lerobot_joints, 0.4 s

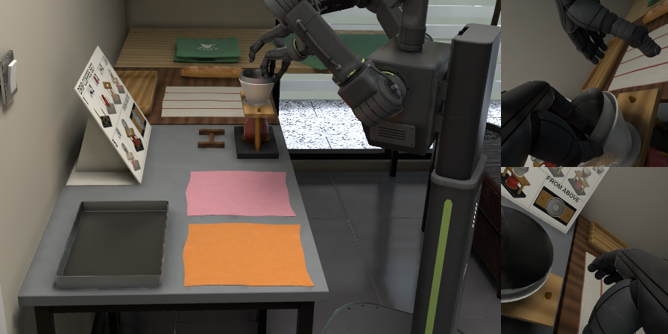R joints 128 49 -111 118 -97 66 -119, 499 -143 234, 0 0 -100, 98 19 0, 81, tips 13 -16 100, 18 95 100, 3 96 102, -10 96 99, -23 93 82. L joints 136 10 -114 123 65 -68 111, 448 -50 218, 30 0 -95, -94 18 -30, 2, tips 14 -29 105, 18 -44 106, 4 -42 105, -10 -43 102, -23 -40 91. Torso joints 626. Base. Camera -324 1724 795, 39 -83 -41, -90 -43 2
{"right_j1.pos": 127.8, "right_j2.pos": 49.0, "right_j3.pos": -110.5, "right_j4.pos": 118.3, "right_j5.pos": -96.8, "right_j6.pos": 66.3, "right_j7.pos": -119.1, "right_grip.pos": 100, "right_thumb_x.pos": 12.6, "right_thumb_y.pos": -16.3, "right_thumb_z.pos": 99.8, "right_index_x.pos": 17.9, "right_index_y.pos": 95.2, "right_index_z.pos": 100.3, "right_middle_x.pos": 3.4, "right_middle_y.pos": 95.6, "right_middle_z.pos": 102.0, "right_ring_x.pos": -10.4, "right_ring_y.pos": 96.1, "right_ring_z.pos": 98.9, "right_little_x.pos": -23.4, "right_little_y.pos": 92.8, "right_little_z.pos": 82.3, "left_j1.pos": 136.1, "left_j2.pos": 10.1, "left_j3.pos": -114.1, "left_j4.pos": 123.4, "left_j5.pos": 65.3, "left_j6.pos": -68.3, "left_j7.pos": 110.8, "left_grip.pos": 2, "left_thumb_x.pos": 14.0, "left_thumb_y.pos": -29.1, "left_thumb_z.pos": 105.1, "left_index_x.pos": 18.5, "left_index_y.pos": -44.5, "left_index_z.pos": 106.2, "left_middle_x.pos": 3.8, "left_middle_y.pos": -41.9, "left_middle_z.pos": 105.1, "left_ring_x.pos": -10.3, "left_ring_y.pos": -43.3, "left_ring_z.pos": 102.1, "left_little_x.pos": -23.4, "left_little_y.pos": -39.6, "left_little_z.pos": 91.4, "t1.pos": 626.3, "forward.pos": 0.0, "left.pos": 0.0, "turn_left.pos": 0.0}

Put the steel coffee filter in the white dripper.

{"right_j1.pos": 127.8, "right_j2.pos": 48.9, "right_j3.pos": -110.5, "right_j4.pos": 118.2, "right_j5.pos": -96.7, "right_j6.pos": 66.2, "right_j7.pos": -119.2, "right_grip.pos": 99, "right_thumb_x.pos": 13.4, "right_thumb_y.pos": -16.5, "right_thumb_z.pos": 99.6, "right_index_x.pos": 17.8, "right_index_y.pos": 95.7, "right_index_z.pos": 100.2, "right_middle_x.pos": 3.4, "right_middle_y.pos": 95.6, "right_middle_z.pos": 102.0, "right_ring_x.pos": -10.3, "right_ring_y.pos": 96.4, "right_ring_z.pos": 99.3, "right_little_x.pos": -23.8, "right_little_y.pos": 93.0, "right_little_z.pos": 81.9, "left_j1.pos": 135.9, "left_j2.pos": 10.1, "left_j3.pos": -114.2, "left_j4.pos": 123.2, "left_j5.pos": 65.3, "left_j6.pos": -68.2, "left_j7.pos": 110.5, "left_grip.pos": 17, "left_thumb_x.pos": 14.2, "left_thumb_y.pos": -22.5, "left_thumb_z.pos": 104.9, "left_index_x.pos": 19.0, "left_index_y.pos": -52.8, "left_index_z.pos": 106.2, "left_middle_x.pos": 3.9, "left_middle_y.pos": -50.9, "left_middle_z.pos": 104.9, "left_ring_x.pos": -10.2, "left_ring_y.pos": -48.2, "left_ring_z.pos": 101.2, "left_little_x.pos": -23.7, "left_little_y.pos": -48.1, "left_little_z.pos": 91.3, "t1.pos": 626.2, "forward.pos": 0.0, "left.pos": 0.0, "turn_left.pos": 0.0}
